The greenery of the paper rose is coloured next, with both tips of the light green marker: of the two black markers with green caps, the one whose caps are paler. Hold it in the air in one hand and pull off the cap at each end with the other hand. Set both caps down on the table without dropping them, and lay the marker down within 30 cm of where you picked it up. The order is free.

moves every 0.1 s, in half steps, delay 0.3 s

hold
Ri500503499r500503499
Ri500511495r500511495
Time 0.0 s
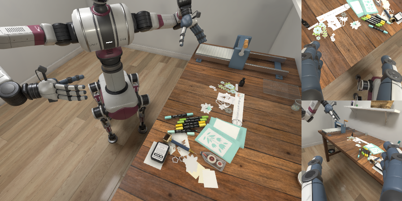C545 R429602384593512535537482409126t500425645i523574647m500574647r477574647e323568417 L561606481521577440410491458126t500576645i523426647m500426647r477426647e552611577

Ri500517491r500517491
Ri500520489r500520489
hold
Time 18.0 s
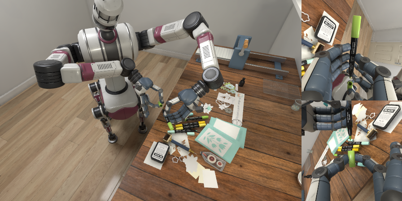C545 R509639391566555449426559468007t500487643i523585642m500512646r477585642e402589386 L519632364426559469436424508006t500514644i523490647m500490647r477490646e557576459

R464520417500496526500
R466530407499496530500
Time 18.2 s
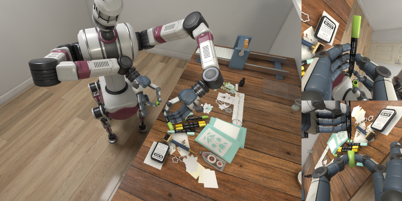C545 R506636390565556449425558468007t500487643i523585642m500512646r477585642e398587386 L519632364426559468436424508006t500514644i523490647m500490647r477490646e557576459

R467532405501496530500e480502496
R469534406501494530500
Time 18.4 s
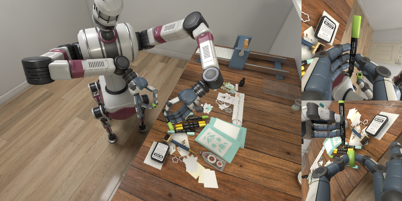C545 R502636384562560450422552467007t500487643i523585642m500512646r477585642e393584386 L519632364426559468436424508006t500514644i523490647m500490647r477490646e557576459

R471536405501494530500
R478534403499494530500
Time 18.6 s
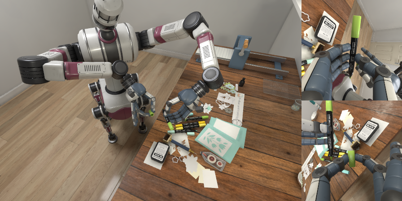C545 R498639374556567451417544465007t500487643i523585642m500512646r477585642e390584385 L519632364426559468436424508006t500514644i523490647m500490647r477490646e557576459

R486534404498496532500
R494538403498496532500
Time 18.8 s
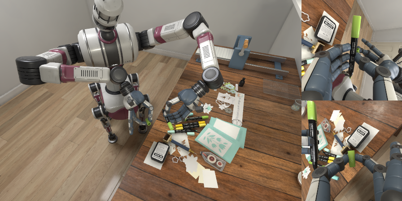C545 R495643364549573452413535464007t500487643i523585642m500512646r477585642e389585385 L519632364426559469436424508006t500514644i523490647m500490647r477490646e557576459

R498538402498496532500
R498540402499494530500
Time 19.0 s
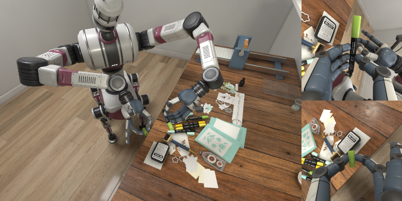C545 R492647354542578453411525462007t500487643i523585642m500512646r477585642e390586385 L519632364426559468436424508006t500514644i523490647m500490647r477490646e557576459

R500538408499494530500 Lt500466479i500524487m500523488r500521489
R501540423498496527500
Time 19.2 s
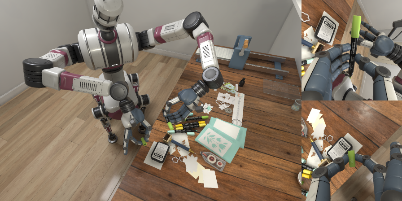C545 R491651344534582454409515461007t500487643i523585642m500512646r477585642e395588385 L519632364426559468436424508006t500514644i523490647m500490647r477490646e557576459

R503540445497496525500
R502542468497498518500
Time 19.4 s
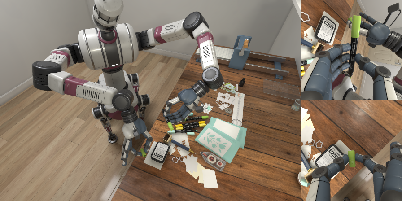C545 R491655333526585454409505459007t500487643i523585642m500512646r477585642e401592385 L519632364426559468436424508006t500514644i523490647m500490647r477490646e557576459

R501542487498498510500
R501536498
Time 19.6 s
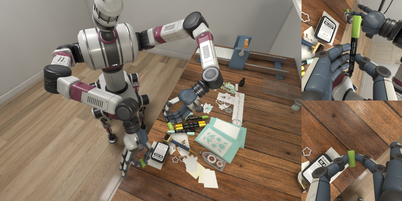C545 R490659325518588455410496457007t500487643i523585642m500512646r477585642e409597386 L519632364426559468436424508006t500514644i523490647m500490647r477490646e557576459

R500528500497500501500
R502520501
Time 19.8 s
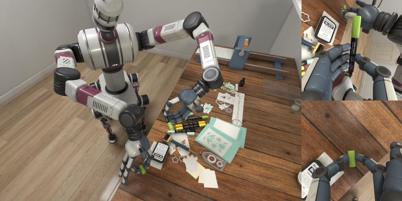C545 R490664321512588455411490456007t500487643i523585642m500512646r477585642e415601387 L519632364426559468436424508006t500514644i523490647m500490647r477490646e557576459

R502514501
R500508500
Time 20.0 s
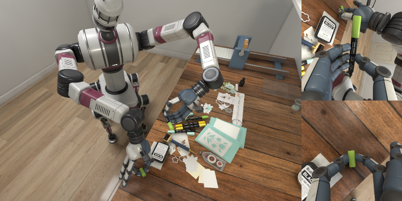C545 R490667320511589455411488456007t500487643i523585642m500512646r477585642e417604388 L519632364426559469436424508006t500514644i523490647m500490647r477490646e557576459

Rt500532480m500450456
hold
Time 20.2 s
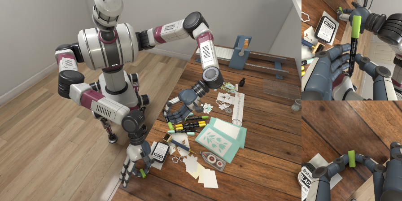C545 R490670321511588454411488456007t500487643i523585642m500512646r477585642e417605388 L519632364426559468436424508006t500514644i523490647m500490647r477490646e557576459

hold
R498504499t500525486m500458470
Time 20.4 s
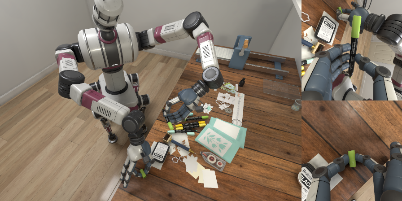C545 R491670321511588454411488456007t500487642i523585642m500512646r477585642e417605388 L519632364426559468436424508006t500514644i523490647m500490647r477490646e557576459

Rt500509496m500483493
R500502500t500499500m500501500
Rt500498500m500501500
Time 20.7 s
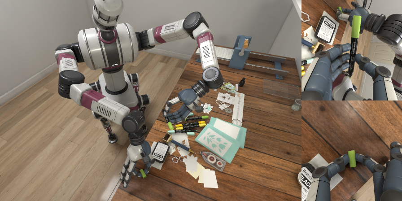C545 R491670321511588454411488456007t500487642i523585642m500512646r477585642e417605388 L519632364426559469436424508006t500514644i523490647m500490647r477490646e557576459

Rt500496500m500502499
R500500500t500495500m500502499
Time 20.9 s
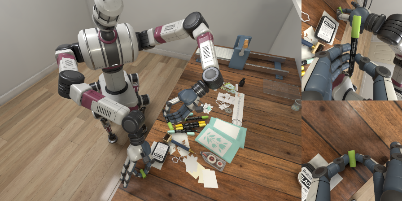C545 R491670321511588454411488456008t500487642i523585642m500513647r477585642e417605387 L519632364426559469436424508006t500514644i523490647m500490647r477490646e557576459

R500488500t500484502i500509494m500512499r500508494
R501472503501500498500t500480503i500513491m500514499r500513491
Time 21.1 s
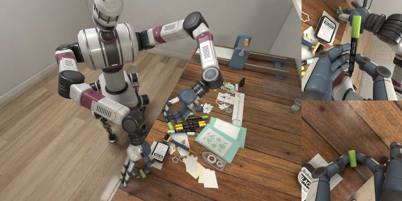C545 R490670321511588454411488456012t500487642i523585642m500516647r477585642e417605388 L519632364426559469436424508006t500514644i523490647m500490647r477490646e557576459

R502452505501502492500t500486503i500512491m500510500r500513490
R504438512500502483500t500495501i500510492m500503500r500511492
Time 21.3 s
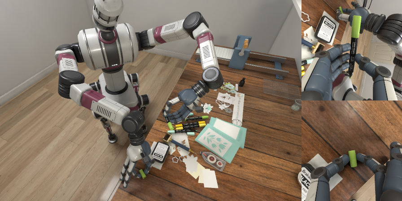C545 R490670321511588454411488456014t500485642i523585642m500517647r477585642e417605388 L519632364426559469436424508006t500514644i523490647m500490647r477490646e557576459

R509428525500504474500i500504496
R517422539500506468500t500502500
